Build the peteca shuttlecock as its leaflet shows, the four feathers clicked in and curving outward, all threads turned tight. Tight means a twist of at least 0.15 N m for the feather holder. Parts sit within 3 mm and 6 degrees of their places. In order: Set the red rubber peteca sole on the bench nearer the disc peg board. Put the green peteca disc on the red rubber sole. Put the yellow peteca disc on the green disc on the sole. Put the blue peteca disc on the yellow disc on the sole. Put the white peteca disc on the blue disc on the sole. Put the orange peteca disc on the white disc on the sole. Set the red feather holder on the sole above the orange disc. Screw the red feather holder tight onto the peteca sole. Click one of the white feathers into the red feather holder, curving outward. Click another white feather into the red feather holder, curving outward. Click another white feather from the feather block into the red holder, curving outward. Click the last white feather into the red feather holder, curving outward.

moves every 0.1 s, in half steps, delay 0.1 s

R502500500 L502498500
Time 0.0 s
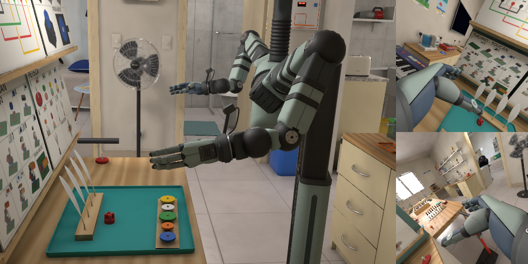C515 R481573693415520451450501586081t513490603i518589604m503590605r489590602e562519725 L487572474422528556558500581081t513510603i518411604m503411605r489410602e576512492

R502494500 L502494500
R502482500e500482500 L502482500e500482500
R502466500e500468502 L502464500e500466500
R502452500e500452498 L502450500e502454500
R504446503e499442492 L504446501e503452505
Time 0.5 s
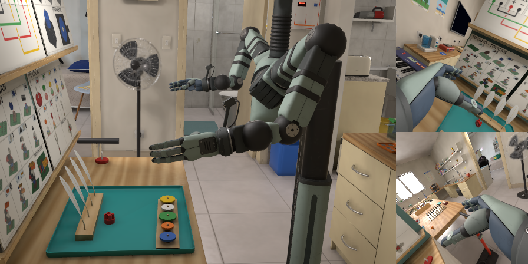C515 R481567693415520451450501586081t513490603i518589604m503590605r489590602e562512725 L487566474422528556558500581081t513510603i518411604m503411605r489410602e576506493

R504448501e499444494 L504450501e502452502
R502452500e500450498 L502452500e500454502
R502456500e500458500 L502456502e500458500
R502458502e500460500 L502456502e500458500
R502462502e499464504 L502460500e498460498
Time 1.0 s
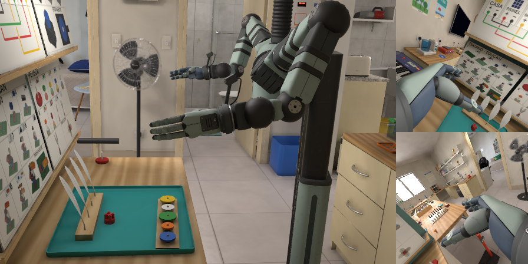C515 R481556693415520451450501586081t513490603i518589604m503590605r489590602e562501724 L487554474422528556558500581081t513510603i518411604m503411605r489410602e576496493

R502472500e502482513 L502472500e495468493
R502486500 L502488500
hold
hold
hold
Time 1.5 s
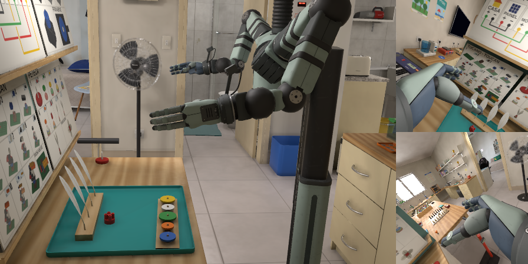C515 R481551694415520451450501586081t513490603i518589604m503590605r489590602e562496725 L487550474422528556558500581081t513510603i518411604m503411605r489410602e576490492

hold
B500501501
B500509506
B499522514
B498535523
B497546530
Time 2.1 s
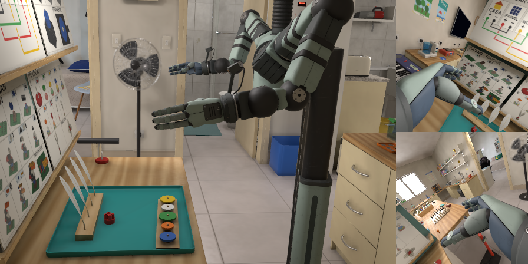C515 R479551690416520449448502585081t513490603i518589604m503590605r489590602e560496721 L489549470421528555557500582081t513510603i518411604m503411605r489410602e577490488

B497553534
B496554534
B497550532
B497542528
B498530520
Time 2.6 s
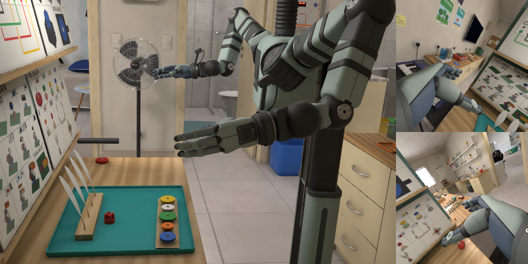C515 R467550644424521439438501578081t513490603i518589604m503590605r489590602e542496686 L505550428415528545546499589081t513510603i518411604m503411605r489410602e591490458

B499516511
hold
hold
hold
hold
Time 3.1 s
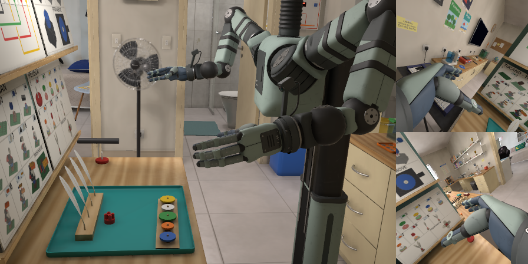C515 R465551636425520437436501577081t513490603i518589604m503590605r489590602e540496681 L509550421414528542544500590081t513510603i518411604m503411605r489410602e593489455

hold
hold
hold
hold
hold
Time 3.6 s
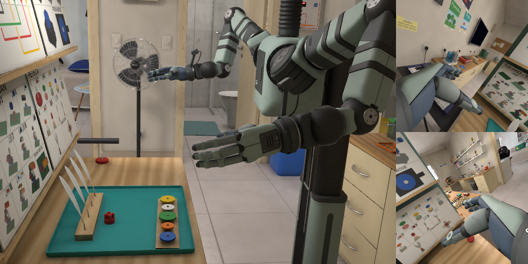C515 R465551636425520437436501576081t513490603i518589604m503590605r489590602e540496681 L509550421414528542544499590081t513510603i518411604m503411605r489410602e593490454

hold
hold
Ri499500500m500493500r500498500
Ri497500500m500474495r500479500
Ri496500500m501456478r501454487
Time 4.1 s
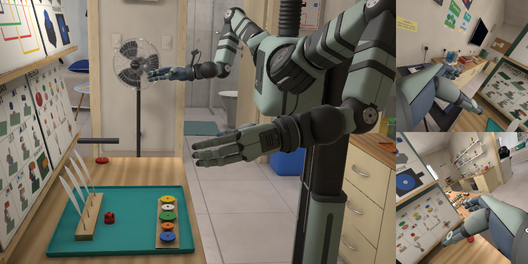C515 R465551636425520437436501576081t513490603i518589604m503588605r489589602e540496681 L509550421414528542544500590081t513510603i518411604m503411605r489410602e593490454

Ri496500500m502458461r502451465
Rm501476465r502469455
Rr501491470
Rm500498493r501499487
Rr500499496
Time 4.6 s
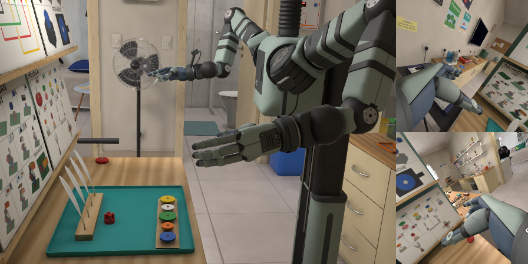C515 R465551636425520437436501576061t513489603i513589604m505537565r491534560e540496681 L509550421414528542544500590081t513510603i518411604m503411605r489410602e593490454

Rm500500499r500499498
Li499500500m500507500r500502500
Li497500500m500525495r500521501
Li496500500m501544478r501546487
Li496500500m502542461r502549465
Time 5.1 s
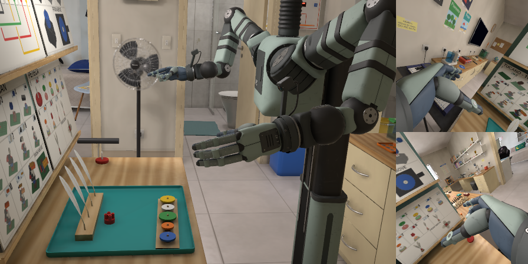C515 R465551636425520437436501576061t513489603i513589604m505537563r492533556e540496681 L509550421414528542544500590081t513510603i517411604m503421605r489416603e593490454

Lm501525465r502532455
hold
Lm500502493
Lr500500496
R497504501501500498500 L500502504m500500499
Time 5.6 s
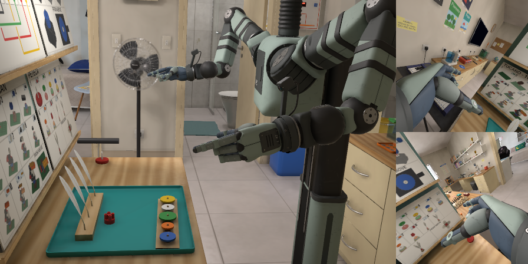C515 R465551636425520437436501576061t513489603i513589604m505537563r492533556e540496681 L509550421414528542544500590061t513511603i513411604m505464564r492467557e593490454

R485518501504500495500 L496512522495504496500
R467536498510500491500 L490524543492510493500
R447558499514500484500 L483536564487514489500
R432572498518498479500 L479546580484518486500
R427576496518498479500 L476552587483518483500
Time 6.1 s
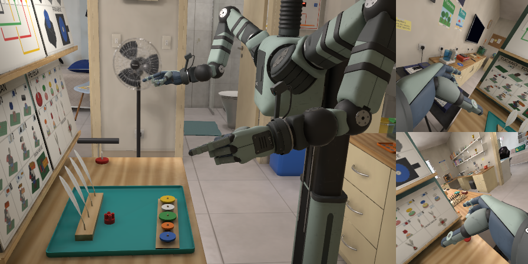C515 R458559636427529438436501576061t513489603i513589604m505537563r492533556e532495677 L507555429418534545549502587061t513511603i513411604m505464563r492467556e591490454

R427576496518500479500t500502501i500499501 L476554587485520484500e468504484
R429578497518500479500 L478552588484520486500e466510481
R429578497518500479500i500496501 L480552589482518485500t500499500i500501500e469516480
R429578497518500479500t500502500i500499500 L479550590482518485500e467522479
R429578497518500479500t500509502i500493502m500500499r500500499 L478550592484518486500t500498501i500503501
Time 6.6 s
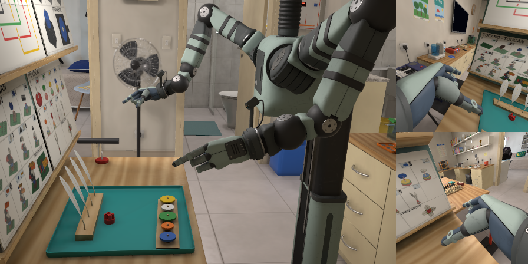C515 R439581635436552444434501576057t513491604i513585605m505537563r492533556e511495659 L501570452432553551563507577060t513510603i513412604m505464563r492467556e584492450

R429580497518502479500t500503501i500501500m501500500 L477552592484518486500t500498501
R429580497518502479500t500504500i500499499 L477552590484518486500t500495501i500504501
R431580496518500479500t500503499 L479552590484518486500t500496501
R441580499518500481500i500498499 L479552590484518486500i500503500
R461576507516500485500t500503500i500497500m499500500 L477552590484518486500i500502500
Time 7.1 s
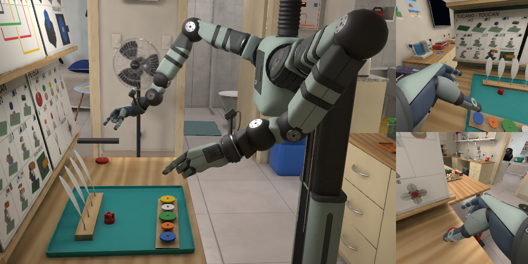C515 R419603635448572454435501576047t513498605i513580606m506537562r492533555e498510645 L495585475449568552576508565053t513505605i513416605m505464563r492467556e575504442

R484568513513500488500t500515501i500484501m499500498r500501499 L477552590484518486500t500491502i500510502m500500499r500500499
R504554518508500490500t499500500i500499500m499500500r500500501 L479550590486516486500t500499500i500502500m500500499
R516540519506500496500i500504499r500500501 L479550590486516486500t500498499i500503499m501500500
R517524517503500497500t500493499i500508499m500500501 L479552586484518486500m500500501
R513514511 L482556577483518487500t500498499i500502500r500500501
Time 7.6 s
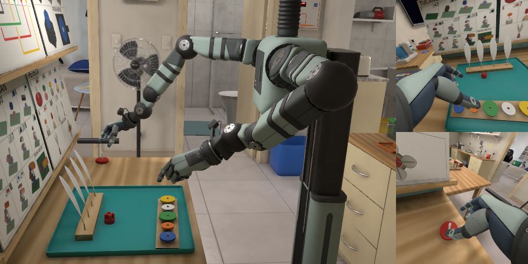C515 R416620638456581462435500576040t512503605i513575606m505537562r492534555e494524639 L489599499466581549586505551046t513501605i513423606m505464562r492466555e562528438

L489560552485514488500t500496500
R504502501 L500560523489512489500t500493501i500509501m500500499r500500499e475554514
L508550496493510491500t500487501i500515500m500500497r500500497
L513538483494506493500t499500500i500499500m500500499r500499500
L508524484t500503499m500500501r500500501
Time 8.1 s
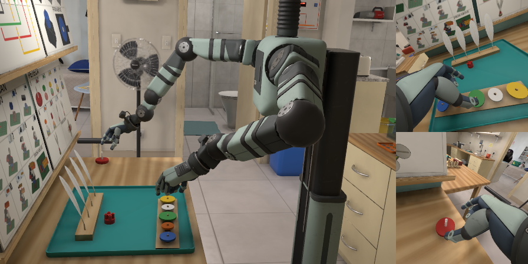C515 R417622639457582462435500576045t513500604i513578605m505537562r492534556e494525640 L487615509482589542592501539033t513494605i513432606m505463562r492466554e553545441

L505516491498502499500
L504508495
hold
L504498501
hold
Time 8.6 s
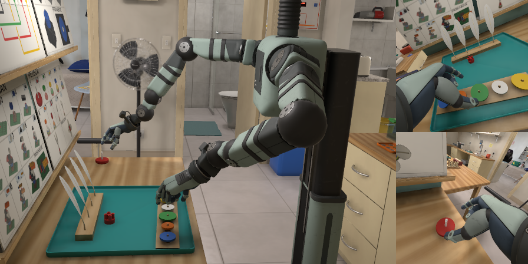C515 R417622639457582462435500576045t513500604i513578605m505537562r492534556e494525640 L488619507483590541593500538039t513496604i513425606m505463562r492466555e553544441

hold
hold
R504498501
L504498501
hold
R504498501
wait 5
R494520493 L498520510
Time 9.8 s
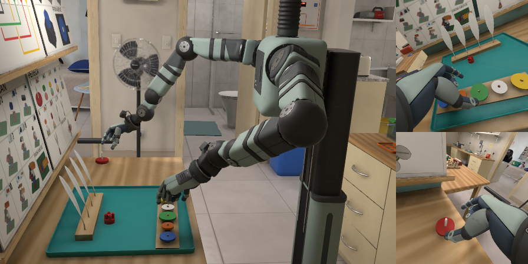C515 R417622639457582462435500576045t513500604i513578605m505537562r492534556e494525640 L488618507483590541593500538039t513496604i513425606m505463562r492466555e554544441

R487540484502498501500t500501500i500499500 L493540519
R484552481 L490552522
R483548483t500502500i500498500 L489552519t500497500
R490544488 L494546515t500498500
R496534492t500506501i500494501m500500499r500500499 L498536510t500494500i500503500m500500499
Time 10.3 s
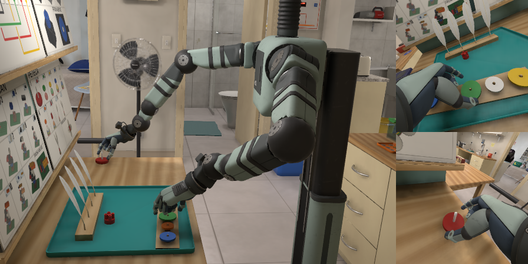C515 R413633636457582463434500575043t513501604i513577605m505537562r492534556e493537636 L486629511484590541593500537038t513495604i513425606m505463562r492466555e550554444

R501518498t500501500i500498500m501500500r500500499 L502520505t500498500i500500499m501500500
R502506501t500501500i500499500r501500500 Li500502499m500500501
R502500501t500504500i500496500m500500499r500500499 Lt500496500i500503500m499500500
Rt499508500i500492500m500500497r500500498 Lt500499500i500503500m499500500
Rt500511500i501490500 Lt500496500i500505500
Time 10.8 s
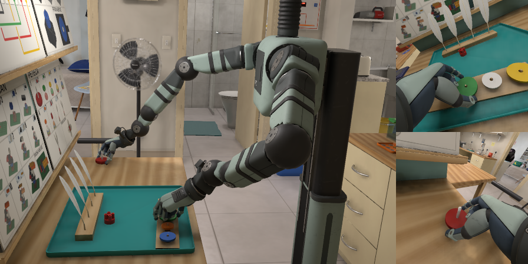C515 R413636635457582463434500575036t513505605i513572606m505537561r492534555e494543634 L486633512483590541593500538032t513491604i513429605m505463563r492466555e549558446

Rt500512499i501490499m500500497r500500498 Lt500496500i500505500
Rt500513499i501489499m500500497r500500498 Li500505500
Rr500500498 Lt500500501i500501500
Rt499512499i500488499m500500497r500500498 Lt500496500i500505500m501500499
Ri500488498r500500498 Lt501491499i501509499m501500497r500500498
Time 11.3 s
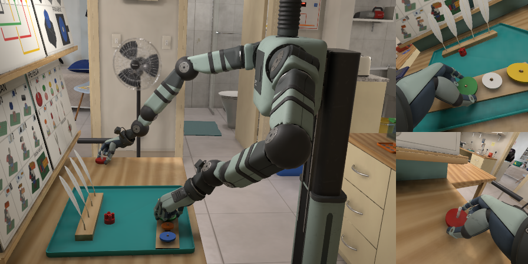C515 R413636635457582463434500575030t514510605i513567606m506537556r492534551e494543634 L485633511483590541593500538029t513489605i513433605m505463562r492466555e549558446

Rt500513498m500500498r500500498 Lt501488498i501511499
Rm500500498r500500498 Lm500500497r500500497
Lt500488498i501512498m500500497
Lr500500498
Rt499512499m500501499r500501499 Lm500500497r500500498
hold
